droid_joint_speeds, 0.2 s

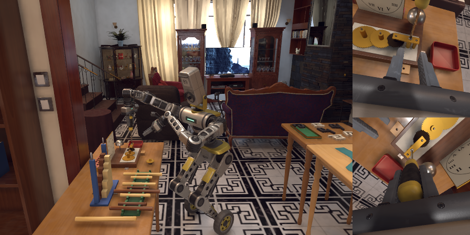R joints 121 21 -100 58 -65 107 -72, 520 -157 1010, -1 0 -100, 94 34 -1, 29. L joints 81 15 -67 116 -135 80 54, 446 -95 938, 63 -53 -57, -64 -77 1, 25. Torso joints 233. Base. Camera 1307 1345 1553, -59 -75 -29, -78 62 -2

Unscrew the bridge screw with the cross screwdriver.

[-0.13, -0.01, 0.26, -0.03, -0.22, 0.15, -2.22, 0.83, 0.00, 0.00, 0.00, 0.00, 0.00, 0.00, 0.00, 0.77, 0.000, 0.000, 0.000, 0.00]
